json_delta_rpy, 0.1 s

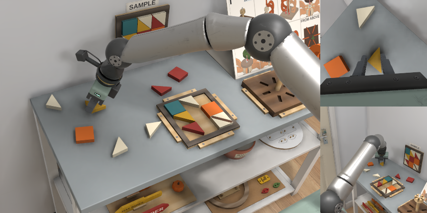R 669 400 27, 26 28 -92, 72 -69 0, 34. Camera -87 681 823, 58 -40 -70, -50 -86 8

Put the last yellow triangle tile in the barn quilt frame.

{"arm": {"position": {"x": -1.3, "y": -1.6, "z": 9.8}, "grip": 0.25}}
